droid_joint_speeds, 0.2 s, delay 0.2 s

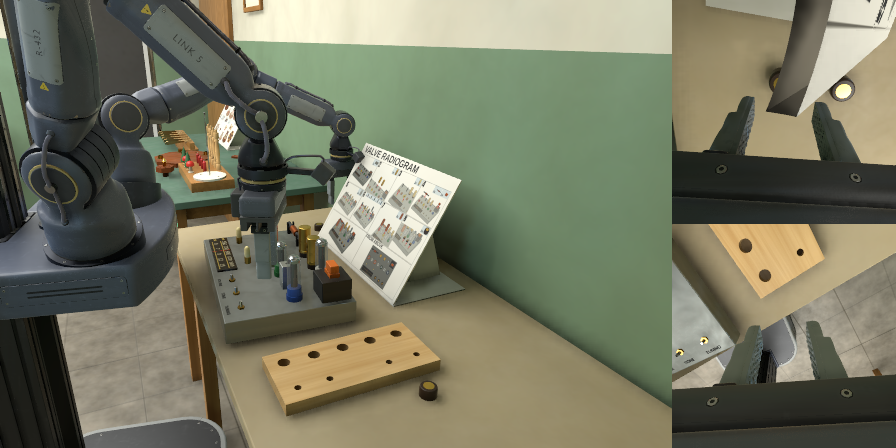R joints 15 10 -5 120 -25 46 12, 342 -340 222, 0 0 -100, -27 -96 0, 38. L joints 26 66 23 53 -45 66 -70, 620 355 88, -1 0 -100, -96 -27 1, 50. Torso joints 585. Base. Camera 292 -1012 538, 21 91 -35, 97 -22 1

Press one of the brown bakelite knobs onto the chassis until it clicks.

[0.00, 0.00, 0.00, 0.00, 0.00, 0.00, 0.00, 0.65, 0.00, 0.01, 0.00, 0.00, 0.00, -0.01, 0.00, 0.55, -0.001, 0.000, 0.000, 0.00]
